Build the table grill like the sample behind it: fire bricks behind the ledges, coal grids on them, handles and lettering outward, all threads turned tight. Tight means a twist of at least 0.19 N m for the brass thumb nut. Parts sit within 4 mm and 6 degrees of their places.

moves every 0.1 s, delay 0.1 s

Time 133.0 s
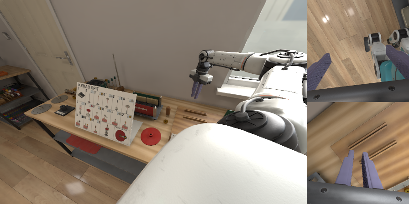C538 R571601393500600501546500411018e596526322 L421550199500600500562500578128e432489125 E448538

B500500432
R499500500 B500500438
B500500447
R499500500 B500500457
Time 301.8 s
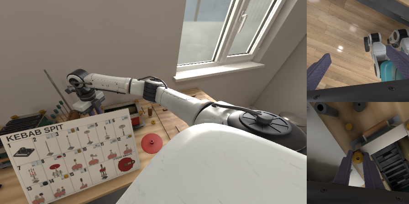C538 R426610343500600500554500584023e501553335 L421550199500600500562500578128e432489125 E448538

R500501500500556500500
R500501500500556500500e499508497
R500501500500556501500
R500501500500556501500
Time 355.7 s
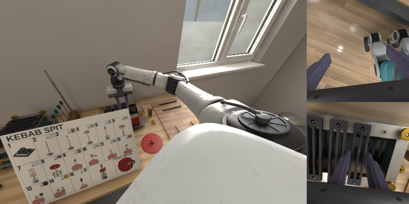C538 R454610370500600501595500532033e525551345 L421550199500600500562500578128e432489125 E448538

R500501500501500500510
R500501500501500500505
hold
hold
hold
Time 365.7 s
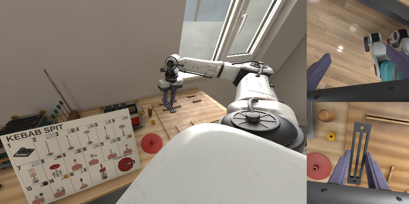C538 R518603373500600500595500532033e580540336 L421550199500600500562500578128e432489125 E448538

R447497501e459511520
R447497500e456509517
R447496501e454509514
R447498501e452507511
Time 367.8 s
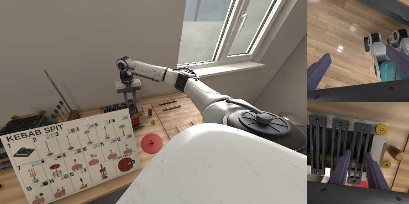C538 R465606373500600500595500532033e535548347 L421550199500600500562500578128e432489125 E448538

R500504500
R500504500
R500505500
R500505500
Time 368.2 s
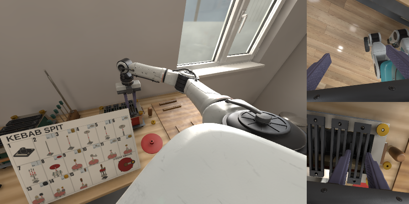C538 R465608373500600500595500532033e535549347 L421550199500600500562500578128e432489125 E448538

R500504500
R500503500
R500502500
hold
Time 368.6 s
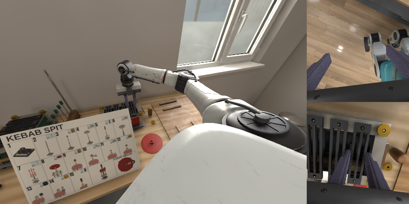C538 R465610373500600500595500532033e535550346 L421550199500600500562500578128e432489125 E448538

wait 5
R500500500500500500510
R500500500500500500505
hold
hold
hold
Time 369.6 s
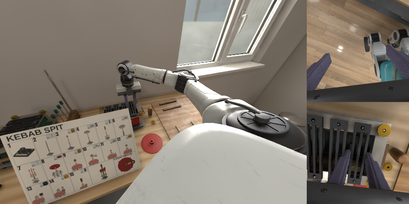C538 R465610373500600500595500532038e535550346 L421550199500600500562500578128e432489125 E448538

hold
R500499500
R500496500
R500489500
R500478500
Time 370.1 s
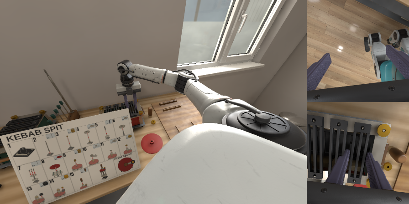C538 R465608373500600500595500532038e535549347 L421550199500600500562500578128e432489125 E448538

R498468500
R493460501
R486459502500500499540
R478462504500500499540
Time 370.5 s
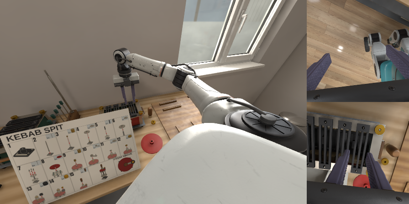C538 R463594374500600500595500532038e532545347 L421550199500600500562500578128e432489125 E448538

R474468504500500500540
R479477504501500500540
R487487503501500500540
R494495501500500500528
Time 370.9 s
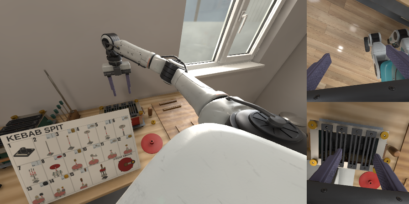C538 R453581376500600500595500532078e518536344 L421550199500600500562500578128e432489125 E448538

hold
R500500500
hold
hold
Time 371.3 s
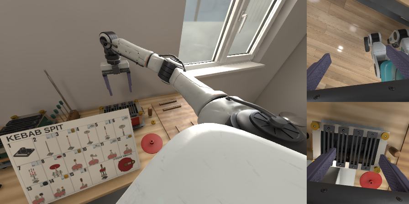C538 R453581376500600500595500532100e517536344 L421550199500600500562500578128e432489125 E448538

hold
hold
hold
hold
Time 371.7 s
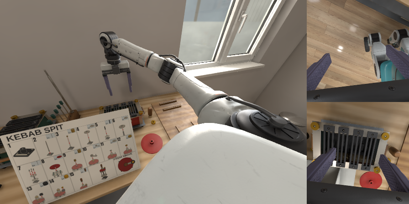C538 R453581376500600500595500532100e517536344 L421550199500600500562500578128e432489125 E448538

hold
hold
hold
hold
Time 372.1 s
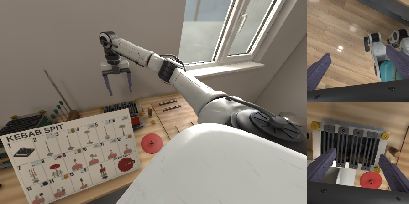C538 R453581376500600500595500532100e517536344 L421550199500600500562500578128e432489125 E448538

done
